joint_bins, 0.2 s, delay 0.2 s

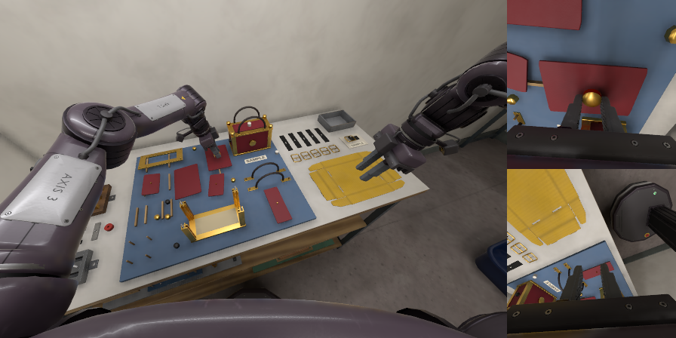R joints 142 70 -132 110 -78 33 43, 437 -301 213, 2 34 -94, -100 8 1, 27. L joints 94 11 -130 37 -53 45 58, 681 158 43, 3 -28 -96, 96 29 -5, 28. Torso joints 741. Base. Head 0 50. Camera 135 -1 587, 64 0 -77, 0 -100 0

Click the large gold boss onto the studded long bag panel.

128 128 128 128 128 128 128 62 129 131 130 133 127 125 128 0 128 128 128 128 128 128
